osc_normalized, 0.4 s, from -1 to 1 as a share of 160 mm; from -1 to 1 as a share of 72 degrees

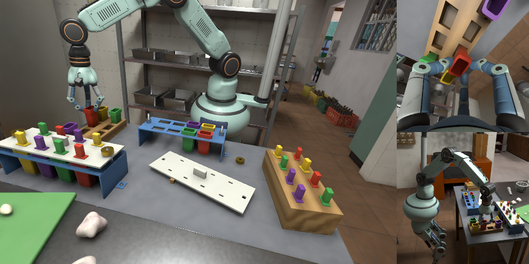R 419 -407 106, 0 -1 -100, 15 -99 1, 30, tips 0 -28 147, 16 13 144, -15 13 144. Base. Camera 947 177 383, -86 -24 -45, -31 95 8

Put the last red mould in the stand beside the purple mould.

[-0.012, 0.054, 0.476, -0.001, -0.001, 0.028, 0.79, 0.000, 0.000, 0.000, 0.001, -0.007, 0.001, -0.007, -0.009, 0.001, 0.000, 0.000, 0.000]
